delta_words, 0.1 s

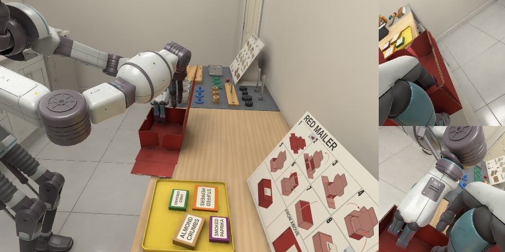R -50 464 1097, 0 100 -1, 9 1 100, 28, tips 22 34 153, 29 82 154, 5 83 154. L -116 574 1146, 1 100 -1, 6 1 100, 6, tips 22 -47 151, 30 -73 153, 6 -74 154. Base. Camera 1460, 1 47 88, 100 -3 0

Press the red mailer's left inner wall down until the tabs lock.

R away 1 tipaway 0 open 2t500499500i500502500m501501500 L away 1 tipaway 0 close 6t499492497i500506498m500504499 B500500500
